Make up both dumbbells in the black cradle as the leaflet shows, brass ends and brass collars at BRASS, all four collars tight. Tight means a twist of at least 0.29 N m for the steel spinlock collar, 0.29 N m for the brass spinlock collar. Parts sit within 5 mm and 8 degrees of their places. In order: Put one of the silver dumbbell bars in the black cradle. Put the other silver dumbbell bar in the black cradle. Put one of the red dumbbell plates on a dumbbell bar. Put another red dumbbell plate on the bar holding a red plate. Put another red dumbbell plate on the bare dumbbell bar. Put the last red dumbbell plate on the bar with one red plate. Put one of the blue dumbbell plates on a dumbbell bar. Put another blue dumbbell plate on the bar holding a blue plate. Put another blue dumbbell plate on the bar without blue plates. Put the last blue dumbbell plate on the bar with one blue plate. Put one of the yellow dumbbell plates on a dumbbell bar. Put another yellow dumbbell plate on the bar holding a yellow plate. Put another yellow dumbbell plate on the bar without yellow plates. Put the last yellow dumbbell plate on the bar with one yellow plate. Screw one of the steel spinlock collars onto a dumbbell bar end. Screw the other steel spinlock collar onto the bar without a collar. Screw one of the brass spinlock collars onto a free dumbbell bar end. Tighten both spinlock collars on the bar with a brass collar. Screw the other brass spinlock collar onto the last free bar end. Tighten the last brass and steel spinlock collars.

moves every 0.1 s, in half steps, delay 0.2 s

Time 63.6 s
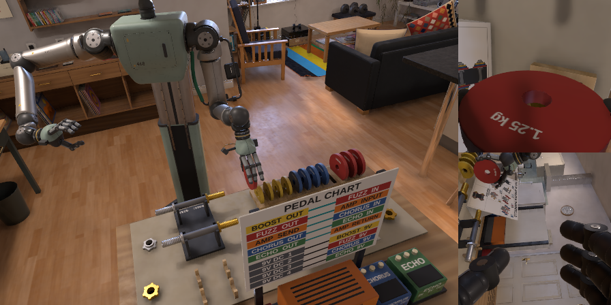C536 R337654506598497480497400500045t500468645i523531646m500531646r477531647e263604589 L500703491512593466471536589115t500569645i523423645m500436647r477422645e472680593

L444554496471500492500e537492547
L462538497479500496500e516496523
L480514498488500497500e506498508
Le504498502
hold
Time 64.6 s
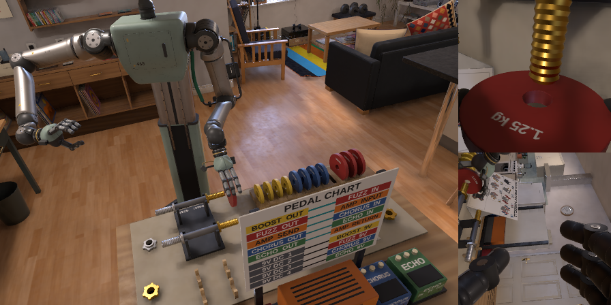C536 R337654507598497480497400500045t500468645i523531646m500531646r477531647e263604589 L481720488519580443475560576115t500569645i523423645m500437648r477422645e481678609

L504490505
hold
hold
L484494502500498497500
L470496501502494493500
L473496501
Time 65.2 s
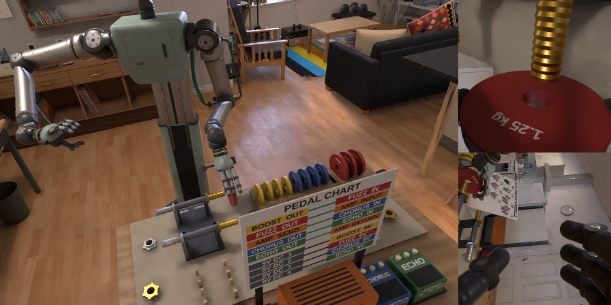C536 R337654507598497480497400500045t500468645i523531646m500531646r477531647e263604589 L481720488519580443475560576115t500569645i523423645m500437648r477422645e481678609

L486494501
L491494502
L491490502
L488492501
L484492499
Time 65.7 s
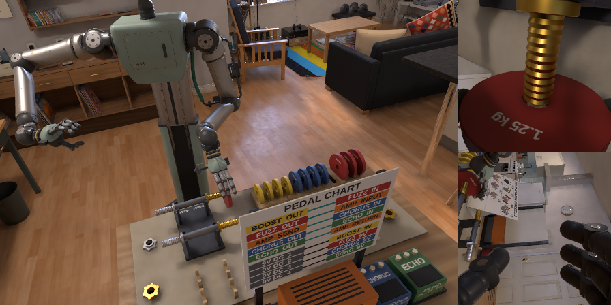C536 R337654506598497480497400500045t500468645i523531646m500531646r477531647e263604589 L476720487523580444475560576115t500569645i523423645m500437648r477422645e486678602

L475492494
L465492491
L456492489
L451492490e490502455
L454492490e487500457
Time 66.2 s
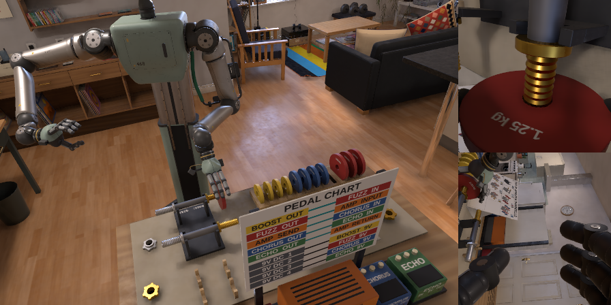C536 R337654506598497480497400500045t500468645i523531646m500531646r477531647e263604589 L469720484523580444475560576115t500569645i523423645m500437648r477422645e486678597

L463494491e487500464
L478492497e492500476
L493492501e499500488
Le502500496
hold
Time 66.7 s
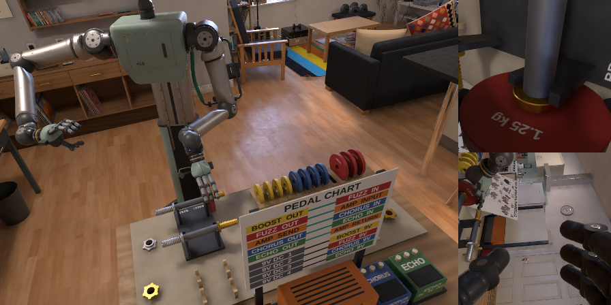C536 R337654506598497480497400500045t500468645i523531646m500531646r477531647e263604590 L460720482523580444475560576115t500569645i523423645m500437648r477422645e483678588

L500498503t500476504m500532502
Lt500492502m500511502
Lt500501500m500500501
Lm500499500
Lt500500501
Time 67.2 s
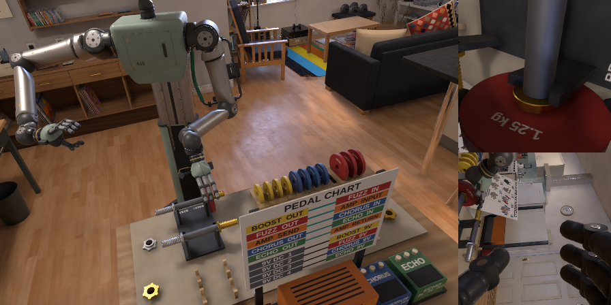C536 R337654507598497480497400501045t500468645i523531646m500531646r477531647e263604589 L460720481523580444475561576117t500570645i523423645m500436647r477422645e482678588

Lt500500501m500499500
Lt500501501m500497500
Lt500504500i500492496m500493500r500492496
Lt500504500i500484491r500486492
Lt500502500i500483490m500496499r500486492
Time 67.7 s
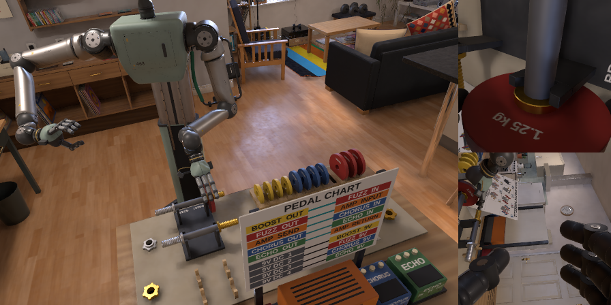C536 R337654507598497480497400501045t500468645i523531646m500531646r477531647e263604589 L459720481523580444475561576124t500574645i523422645m500432647r477422645e482678588

Li500484490r500487491
Lt500499500i500490493r500489492
L505496504i500493494m500499500r500491494
L515488513
L528480524501500502500r500497497
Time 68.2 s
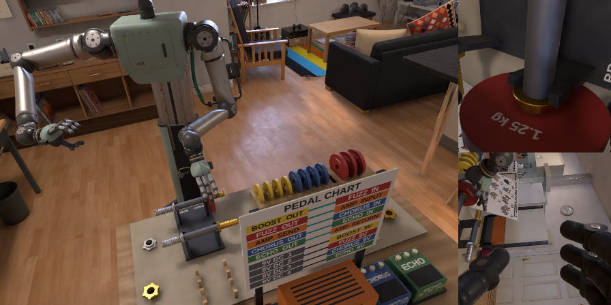C536 R337654507598497480497400501045t500468645i523531646m500531646r477531647e263604589 L459720482523580444475560576126t500576645i523400632m500427647r477403633e482678588

L549480528505500504500i500498498
L569482527508500504500i500498498r500498499
L585482525511502504500
L602478527513502507500
L610478531513500507500i500498498
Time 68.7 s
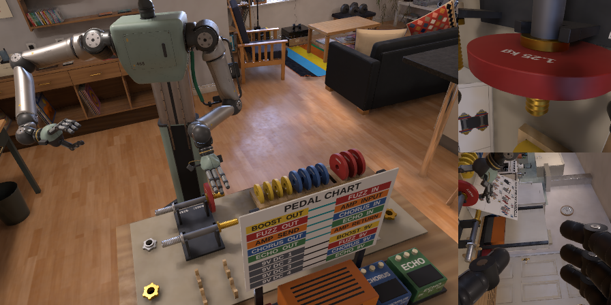C536 R337654507598497480497400501045t500468645i523531646m500531646r477531647e263604589 L469716487521582447474557578126t500576644i523402633m500426647r477398629e488677594

L610480534514500505500
L610480531514500505500
L612482530515500506500i500496497
L611484532515500506500
L613484534515500506500i500495496
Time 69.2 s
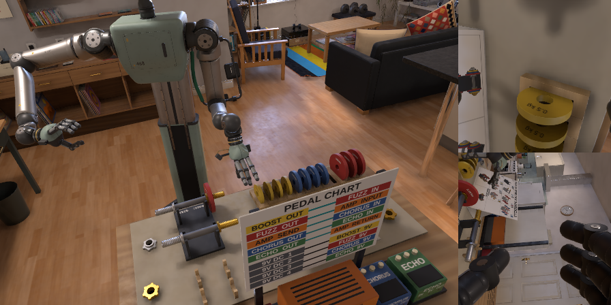C536 R336654507598497480497400501045t500468645i523531646m500531646r477531647e263604589 L499710495515590459472544585126t500576644i523405635m500426647r477397629e469680603

L610484534514500505500i500496496
L611486535511500504500i500496496
L609488537504500502500
L606492539498500497500i500498498
L604496543495498496500
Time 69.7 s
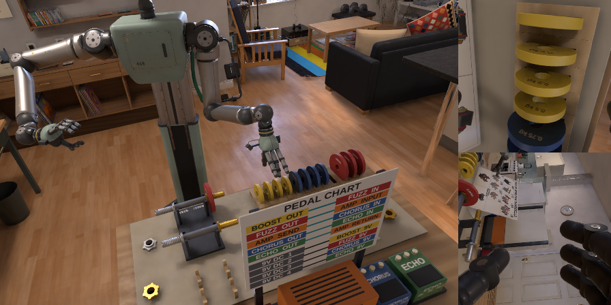C536 R337654507598497480497400501045t500468645i523531646m500531646r477531647e263604589 L526707504509595469471532590126t500576644i523401633m500426647r477397629e465680587

L604498543495498496500
L603500541495500496500
L606500542495500496500i500497498
L607500543495498496500
L604500543495498496500i500496496
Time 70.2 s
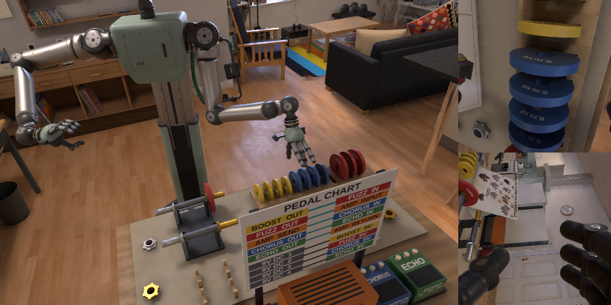C536 R337654507598497480497400501045t500468645i523531646m500531646r477531647e263604589 L556706515511593464472537588126t500576644i523403634m500426647r477397629e470676572

L604500543495500496500i500496497
L604500543495500496500
L602500543496498498500
L596498542496498498500
L580498534495500496500
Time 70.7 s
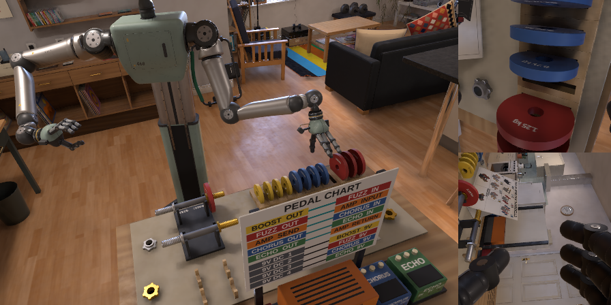C536 R337654507598497480497400501045t500468645i523531646m500531646r477531647e263604589 L585706526513590459472543586126t500576644i523398630m500426647r477397629e487670561

L554498524
L527498512
L509498505
hold
hold
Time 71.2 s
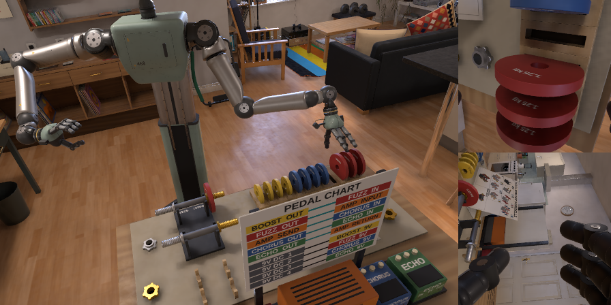C536 R337653507598497480497400501045t500468645i523531646m500531646r477531647e263604589 L600706532514589457473545585126t500576644i523398629m500426647r477397629e502663560

hold
hold
L498500501
L497500502
hold
hold
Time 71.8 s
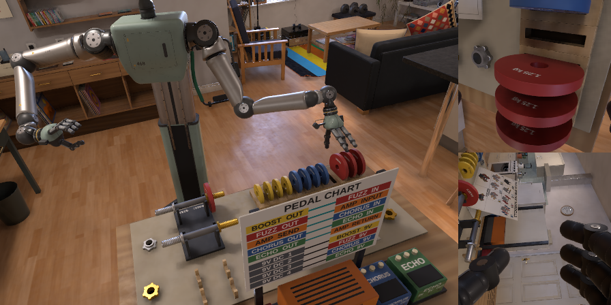C536 R337653507598497480497400501045t500468645i523531646m500531646r477531647e263604589 L600706532514589457473545585126t500576644i523398629m500426647r477397629e502663560

hold
L502516493503500500500
L505532486507500502500
L507544479508500504500
L508552478508500504500
L507552479506500501500
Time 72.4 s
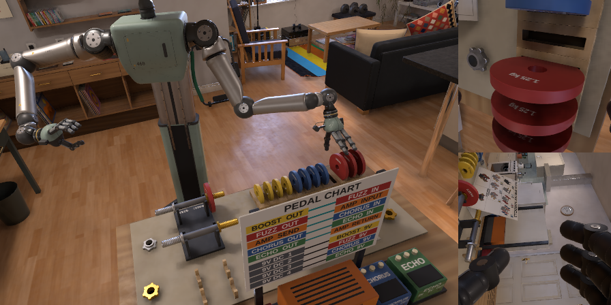C536 R337654507598497480497400501045t500468645i523531646m500531646r477531647e263604589 L600710531513590459472543586126t500576644i523398629m500426647r477397629e503664561

L506548482
L505542484
L503532488e508492491
L502516493
hold
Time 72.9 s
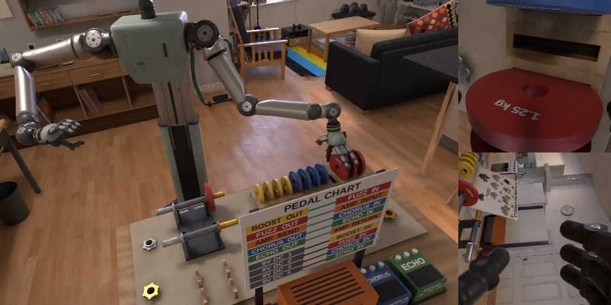C536 R337654507598497480497400501045t500468645i523531646m500531646r477531647e263604589 L602722525512592463472539588126t500576644i523398629m500426647r477397629e507662562

L500498503
hold
hold
hold
hold
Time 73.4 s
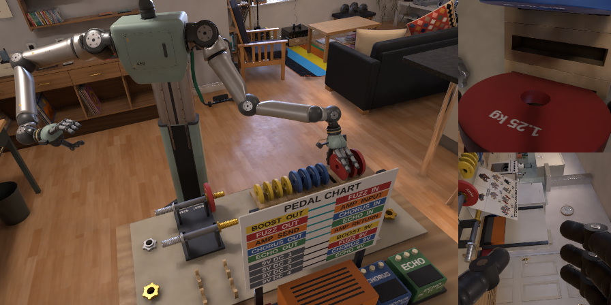C536 R337654507598497480497400501045t500468645i523531646m500531646r477531647e263604589 L602726524512592463472539588126t500576644i523398629m500426647r477397629e507661561

L500500500t500495501m500503500
Lt500492501m500507500
L501500502t500489500m500509499
L501500502t500491500m500510500
L500500500t500497501m500505502
Lt500487504i500505504m500523505r500505504
L500500500t500475506i500506505m500540504r500506505
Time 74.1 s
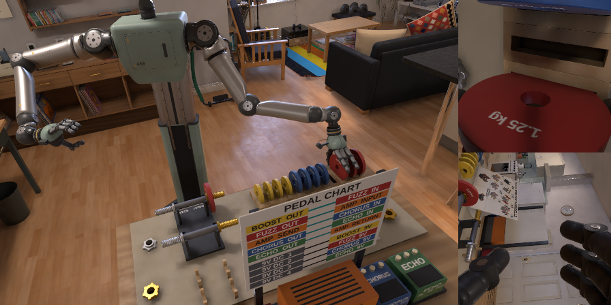C536 R337654507598497480497400501045t500468645i523531646m500531646r477531647e263604589 L602726524512592463472539588118t500569644i523398629m500433646r477397629e507661561

Lt500471505i500506505m500544502r500506505
L500504500t500469504i500506505m500545500r500506505
L502502499t500469503i500506505r500506505
L500486500i500507505r500507505
L501466502t500470503i500507504r500507504
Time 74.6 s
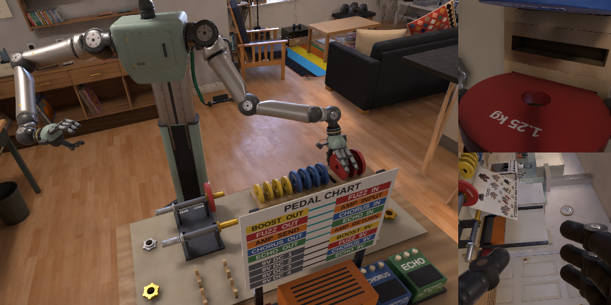C536 R337654507598497480497400501045t500468645i523531646m500531646r477531647e263604589 L603726524512592463472539588116t500568646i523404635m500435648r477404634e508661561

L502442503i500504503r500506504
L499418506i500505503r500507504
L493392508i500505503r500507504
L488382504i500502501r500504502
L468392495i500501501r500503501
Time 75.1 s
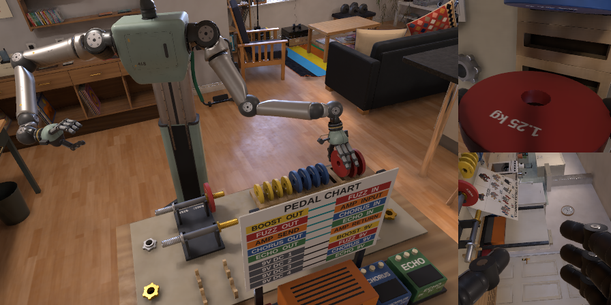C536 R338653506598497480497400500045t500468645i523531646m500531646r477531647e263604589 L603718523512592463472539588115t500568645i523412641m500435648r477414641e507662561

L440418481497500500500i500501501r500503501
L415446472i500501500m500543499r500503501
L400468466497500500500i500497498m500542499r500503501
L393480467497500500500i500497498
L393480467497500500500i500501500
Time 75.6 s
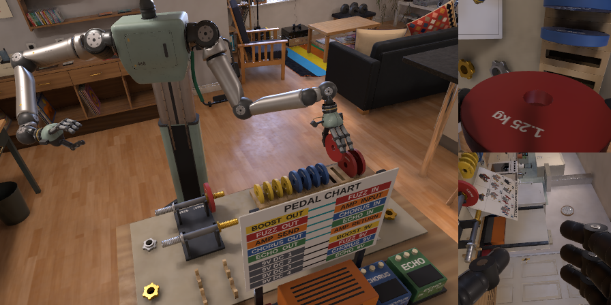C536 R338653507598497480497400500045t500468645i523531646m500531646r477531647e263604589 L591695520513592462472540587115t500570645i523416643m500437648r477420644e499666561

L396480467497500500500i500502501
L399482467497500500500
L399484467i500503501
L397484466497502500500e453520537
L396484467496502501500e461516541
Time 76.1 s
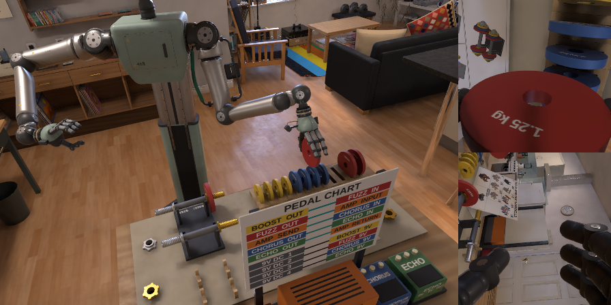C536 R337653506598497480497400500045t500468645i523531646m500531646r477531647e263604590 L566693510513591461471541586115t500569645i523416642m500437648r477422645e480674566

L396482467i500504502
L399482467497500500500
L397482466497500500500
L400482466
L400482466496502501500
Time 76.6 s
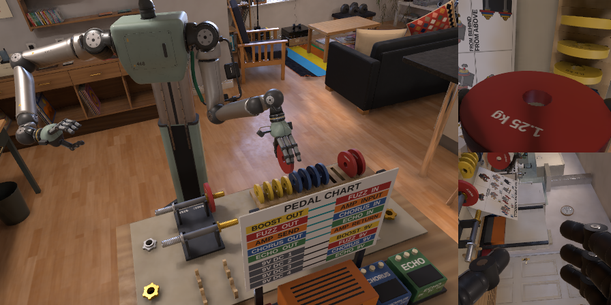C536 R337654506598497480497400500045t500468645i523531646m500531646r477531647e263604589 L538691500514590459472543586115t500569645i523420644m500437648r477422645e470678578

L400482466
L399480465497500500500
L400482466496500498500
L399484467
L398484473496502501500
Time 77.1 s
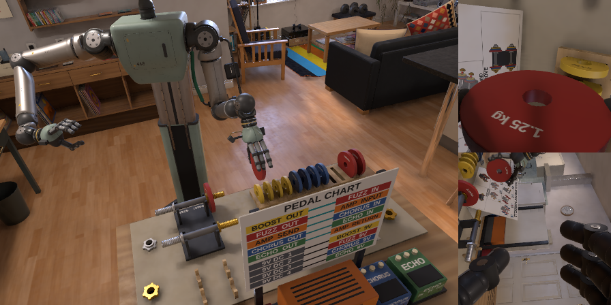C536 R337654506598497480497400500045t500468645i523531646m500531646r477531647e263604589 L508688489514589458472545585115t500569645i523422645m500437648r477422645e476679588

L396484477
L395486485494500499500
L395488493492500499500
L395490498493500501500
L393490502493502501500
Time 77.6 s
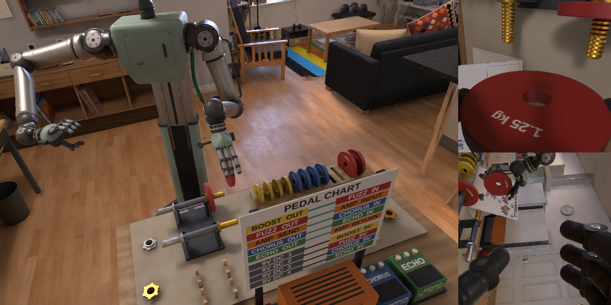C536 R337654506598497480497400500045t500468645i523531646m500531646r477531647e263604590 L479687481516588455473548584115t500569645i523422645m500437648r477422645e492676585

L393492502493502501500
L391492503494500499500
L393492502494500499500t500467504m500541500
L394492501492500499500
L393490502493500501500
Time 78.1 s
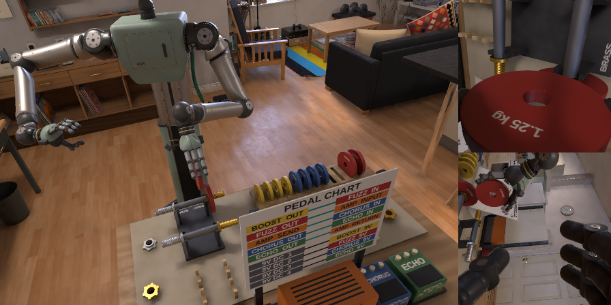C536 R337654507598497480497400500045t500468645i523531646m500531646r477531647e263604590 L449688482517585450474553581115t500569645i523422645m500437648r477422645e500668569

L400488502494502499500
L440490504497502500500
L480490503
hold
hold
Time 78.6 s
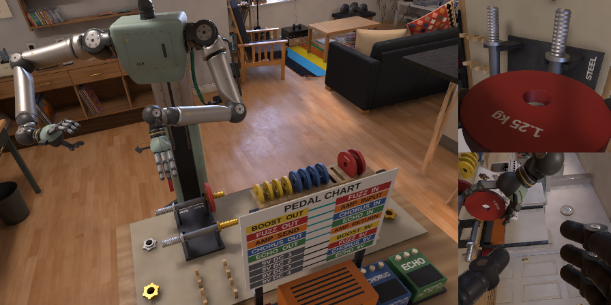C536 R336654506598497480497400500045t500468645i523531646m500531646r477531647e263603590 L424688481518582446475557578115t500569645i523422645m500437648r477422645e492663551

hold
hold
L498490504
L500488503
hold
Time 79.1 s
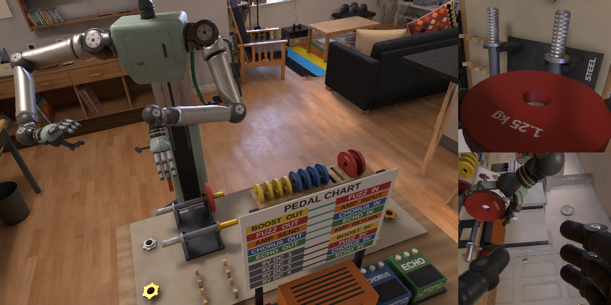C536 R337654506598497480497400500045t500468645i523531646m500531646r477531647e263603590 L424688481518582446475557578115t500569645i523422645m500437648r477422645e492663552

hold
hold
hold
L456494506497500500500
L417494507494500499500
